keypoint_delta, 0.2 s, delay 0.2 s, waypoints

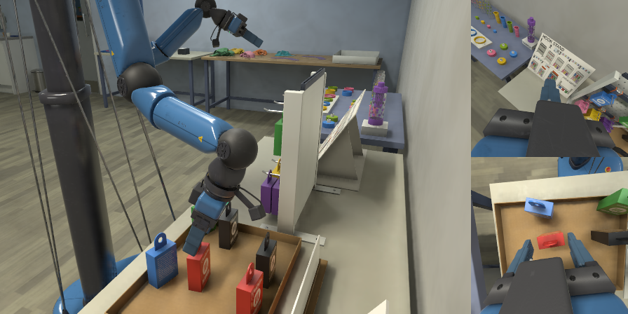R -78 437 625, -36 93 11, 27 0 96, 71. L 83 105 1351, 84 54 6, 12 -8 -99, 0. Base. Camera 1301, 0 38 93, 100 0 0

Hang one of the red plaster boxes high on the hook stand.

R500538501500501501502502500 L500501502500499492500499501 B500500500
